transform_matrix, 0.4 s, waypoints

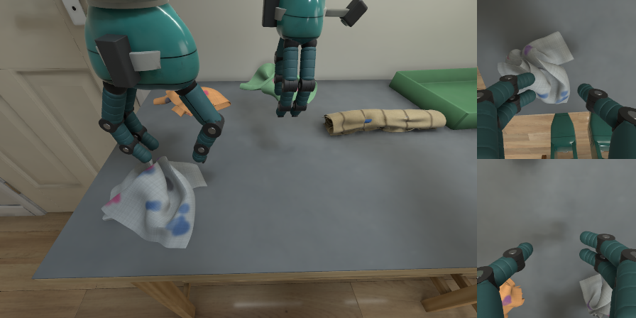R 500 -78 104, -1 0 -100, -100 -5 1, 56, tips 0 -37 146, 12 35 147, -12 36 147. L 373 82 99, 2 3 -100, -13 -99 -4, 50, tips 0 34 145, 12 -33 146, -12 -33 146. Base. Head 0 45. Camera 190 0 265, 71 0 -71, 0 -100 0
right matrix: 0.049 -0.999 -0.014 0.500 -0.999 -0.049 0.003 -0.078 -0.003 0.014 -1.000 0.104; gripper: 0.056; thumb: 0.000 -0.037 0.146; index: 0.012 0.035 0.147; middle: -0.012 0.036 0.147
left matrix: 0.991 -0.132 0.025 0.373 -0.132 -0.991 0.034 0.082 0.020 -0.037 -0.999 0.099; gripper: 0.050; thumb: 0.000 0.034 0.145; index: 0.012 -0.033 0.146; middle: -0.012 -0.033 0.146
base: 0.000 0.000 0.000
head: -0.002 0.785

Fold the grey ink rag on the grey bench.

right matrix: 0.050 -0.999 -0.014 0.500 -0.999 -0.050 0.003 -0.078 -0.003 0.014 -1.000 0.104; index: 0.012 0.036 0.147
left matrix: 0.813 -0.581 0.038 0.337 -0.582 -0.813 0.029 0.093 0.014 -0.046 -0.999 0.097
head: -0.005 0.784
